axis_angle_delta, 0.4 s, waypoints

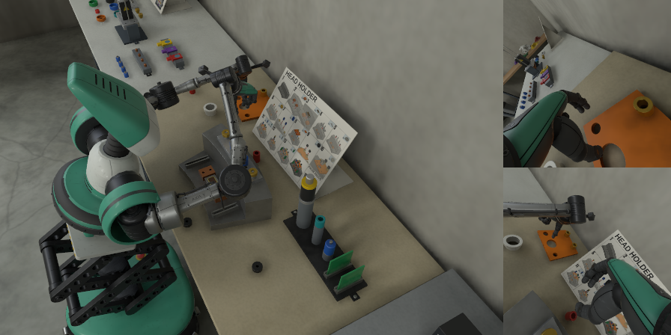R 577 59 222, -1 0 -100, 90 43 -1, 36, tips 15 21 124, 24 72 125, 6 72 125, -10 40 66, -22 39 60. L 713 348 58, -1 0 -100, -15 -99 0, 71, tips 15 -4 124, 23 -89 125, 7 -90 125, -10 -41 65, -22 -40 59. Base. Camera 80 -980 1168, 31 60 -74, 89 -46 -1

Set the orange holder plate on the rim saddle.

right position: 0.0 0.0 0.0; thumb: 0.0 0.0 0.0; middle: 0.0 0.1 0.0; ring: 0.0 0.0 -0.1; little: 0.1 0.0 -0.1
left position: 0.1 -0.1 -3.2; rotation: 0.63 -0.29 0.72 0.7; gripper: 7.1; thumb: 0.0 0.0 0.0; index: 0.0 0.0 0.0; middle: 0.0 0.0 0.0; ring: 0.0 0.0 0.0; little: 0.0 0.0 0.0
base: 0.0 0.0 0.0
